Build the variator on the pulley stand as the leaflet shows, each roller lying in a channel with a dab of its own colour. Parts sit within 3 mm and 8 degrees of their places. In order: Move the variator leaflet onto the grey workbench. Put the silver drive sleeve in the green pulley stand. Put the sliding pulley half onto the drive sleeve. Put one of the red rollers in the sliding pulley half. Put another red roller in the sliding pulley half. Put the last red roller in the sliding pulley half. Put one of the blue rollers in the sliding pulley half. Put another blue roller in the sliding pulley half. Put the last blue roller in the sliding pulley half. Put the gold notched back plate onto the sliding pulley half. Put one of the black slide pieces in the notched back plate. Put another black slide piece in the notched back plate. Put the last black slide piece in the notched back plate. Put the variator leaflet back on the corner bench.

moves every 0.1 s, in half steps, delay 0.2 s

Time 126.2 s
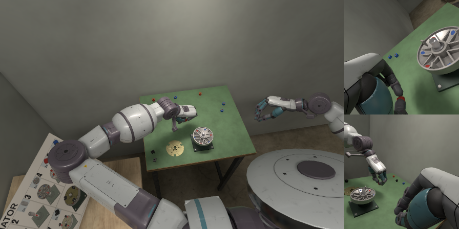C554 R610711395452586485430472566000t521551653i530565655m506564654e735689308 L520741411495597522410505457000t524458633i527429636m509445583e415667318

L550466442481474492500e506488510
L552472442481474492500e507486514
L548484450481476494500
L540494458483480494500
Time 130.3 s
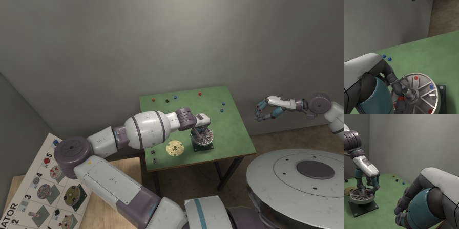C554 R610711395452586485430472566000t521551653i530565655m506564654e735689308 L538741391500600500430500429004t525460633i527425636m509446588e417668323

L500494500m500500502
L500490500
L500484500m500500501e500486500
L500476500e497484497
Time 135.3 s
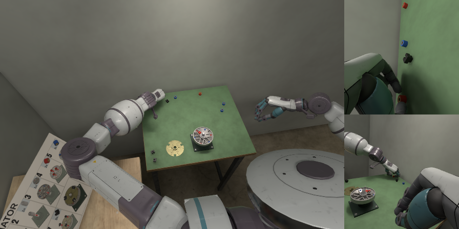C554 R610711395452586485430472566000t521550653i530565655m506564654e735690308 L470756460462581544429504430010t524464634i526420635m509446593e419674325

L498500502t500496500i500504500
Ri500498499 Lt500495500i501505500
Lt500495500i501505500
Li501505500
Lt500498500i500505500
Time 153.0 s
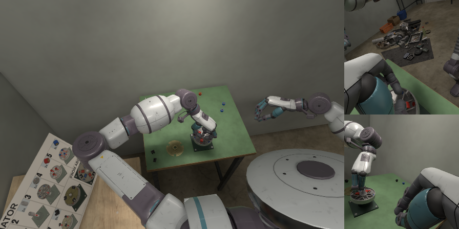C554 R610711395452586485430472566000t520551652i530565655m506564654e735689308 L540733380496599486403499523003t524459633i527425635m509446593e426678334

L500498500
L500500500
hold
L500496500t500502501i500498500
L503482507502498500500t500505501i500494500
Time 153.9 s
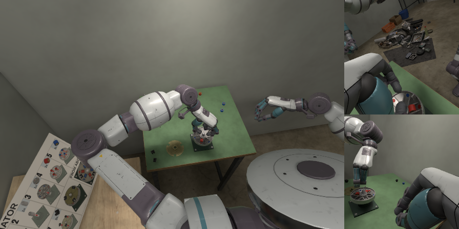C554 R610711395452586485430472566000t520551652i530565655m506564654e735689308 L541727382497599488402499520012t524464633i526419635m509446593e426675334

L518510603526474496500e513496515
Rt501502500 L517520606530476497500e515506516
L513524606531476497500e515508516
L511526605531478497500e517510516
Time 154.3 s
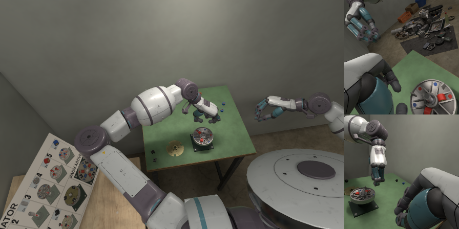C554 R610711395452586485430472566000t520551652i530565655m506564654e735689308 L544727401499600502400499504014t524466633i526418635m509446593e429674338

L509528605531480499500e518512519
Rt501502499 L509526605533482499500e520512519
L506528606535484500500e522516519
L505526606536486502500e524518520
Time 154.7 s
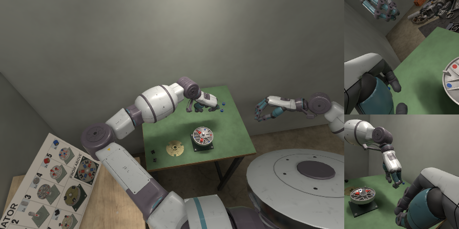C554 R610711395452586485430472566000t520551653i530565655m506564654e735689308 L547732423498598521401501490014t524466633i526418635m509446593e433675342

L503530605536486502500e526522520
L500528607536488502500e528526521
L498528606536490504500e530528521
L498530600534492504500e534534522
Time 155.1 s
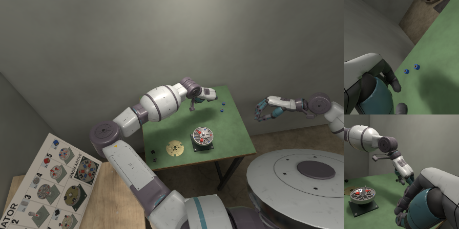C554 R610711395452586485430472566000t520551652i530565655m506564654e735689308 L547737445494590543402503480014t524466633i526418635m509446593e438679346

L498530590532494505500e531536517
L499532576528496504500e529538515
L498532561524496503500e524536510
L499530541518498502500e518532504
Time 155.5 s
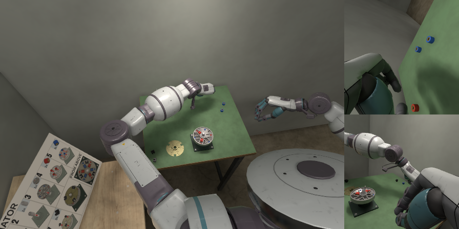C554 R610711395452586485430472566000t520551652i530565655m506564654e735689308 L547742465489579560403505476014t524466633i526418635m509446593e445684351

L500528525512500503500
L502520511506500501500
hold
hold
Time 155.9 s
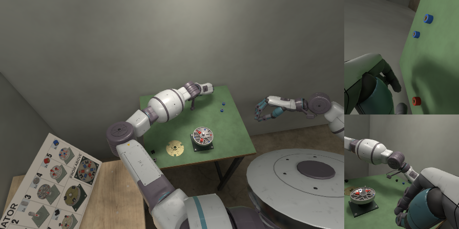C554 R610711395452586485430472566000t520551652i530565655m506564654e735689308 L547748473487573568403505476014t524466633i526418635m509446593e449690353

hold
L498510500t500499500
L496520501t500497500i501503499m500500499
L496526501t500499501i500502500m500499500
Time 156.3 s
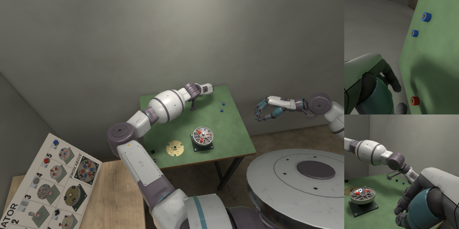C554 R610711395452586485430472566000t520551652i530565655m506564654e735689308 L547749473487572568403506476014t524466633i526418635m509446593e450691353

L496524501t500499500i500502500
L498522500t500496498i500505498m500500498
L498518500t500501500i500501500m500500501
L500514500t500498499i501503499m500500499
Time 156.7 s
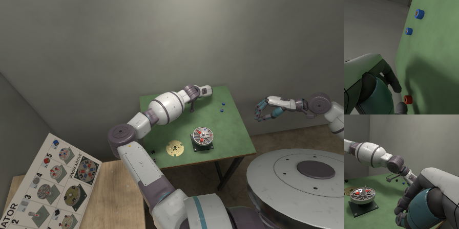C554 R610711395452586485430472566000t520551652i530565655m506564654e735689308 L546753474487572568403506476012t524464633i526420635m509445592e450694352

L498510500t500501501i500497501m500500502
L500506500
Li499498501
hold
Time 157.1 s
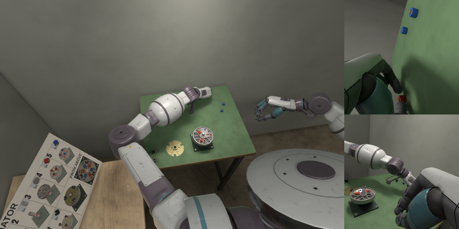C554 R610711395452586485430472566000t520551652i530565655m506564654e735689308 L546756473487572568403506476009t525463633i527421635m509446592e451695352

hold
L500498502t500496500i501503500
Lt500495500i501505500
Rt501503500 Li501505500
Li500505500
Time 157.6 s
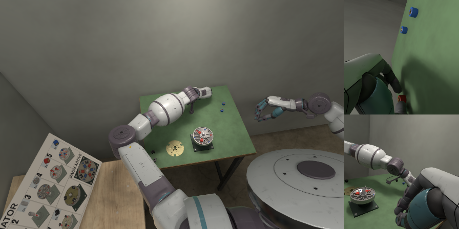C554 R610711395452586485430472566000t520551652i530565655m506564654e735689308 L546756474487572568403506476008t525462633i526421635m509446593e451695352

Lt499498500i500505500
Li500505500
Rt501502499 Lt500501499i500501499m500500499
Lt501499498i501502498m500500496
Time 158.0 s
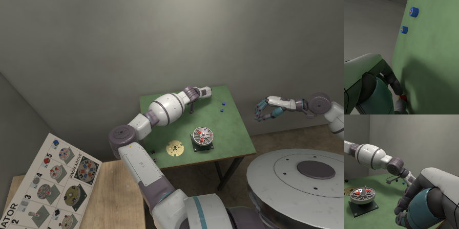C554 R610711395452586485430472566000t520551653i530565655m506564654e735689308 L546756474487572568403506476003t524459634i527426636m509446593e451695352

hold
Lt501496499i501504499m500500496
Lt500496499m500500496
Lm500500496
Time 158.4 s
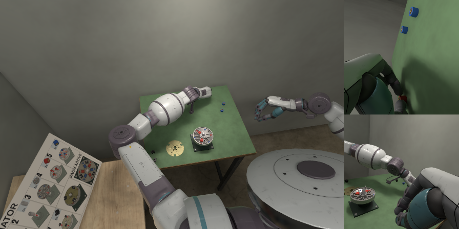C554 R610711395452586485430472566000t520551652i530565655m506564654e735689308 L546756474487572568403506476003t524460633i527427635m509446590e451695352

Lm500500496
Lm500500497
hold
hold
L498494500
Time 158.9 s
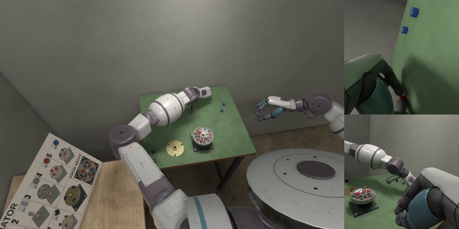C554 R610711395452586485430472566000t520551652i530565655m506564654e735689308 L546756474487572568403506476003t524460633i527427636m509445584e451695352

L497486497498500500500
L491478494495500497500
L487474487489500495500
L484476480483500492500
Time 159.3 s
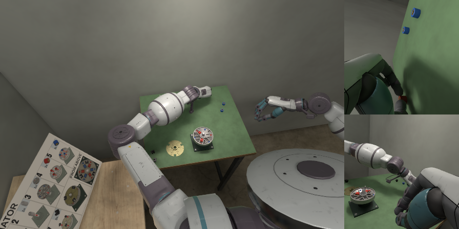C554 R610711395452586485430472566000t520551652i530565655m506564654e735689308 L545754473487573567403506476003t524460633i527427636m509445584e450695352

L485480474477500491500
L484484472474500490500
L483486467470498487500e483472494
L484488463466496486500
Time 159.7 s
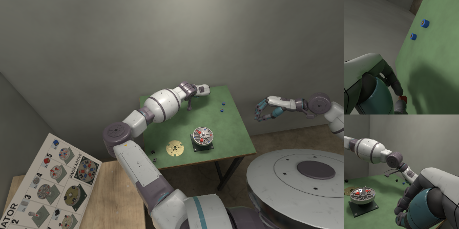C554 R610711395452586485430472566000t520551652i530565655m506564654e735689308 L542750469491581558404508475003t524460633i527427636m509445584e447689351

L483490459462494485500
L482490455458492484500
L482494453456490484500
L485498449455488481500e486496489
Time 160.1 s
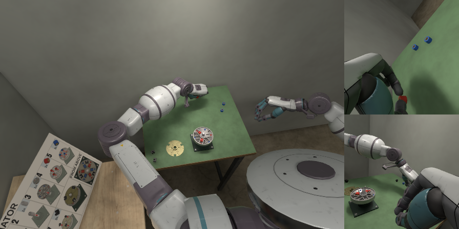C554 R610711395452586485430472566000t520551652i530565655m506564654e735689308 L539748460499593538406511469003t524460633i527427636m509445584e443684350

L485498449453486481500e488498489
L485500449455484483500
L487504450457484484500
L490508453458486484500
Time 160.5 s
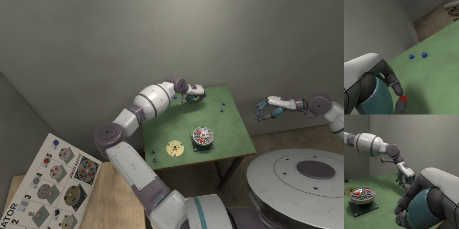C554 R610711395452586485430472566000t520551652i530565655m506564654e735689308 L537747449509599508410512457003t524460633i527427636m509445584e440684347

L491508457460486485500
L493506459464486488500
L495508460468486489500
L496508462470488489500e489508487
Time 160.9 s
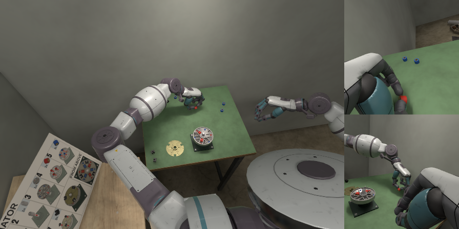C554 R610711395452586485430472566000t520551652i530565655m506564654e735689308 L535749438520596483416507446003t524460633i527427636m509445584e438687344

L498510465472490487500e490508490
L498510471474490488500t501497499m500500499
L498512471477490491500
L500512475479490491500
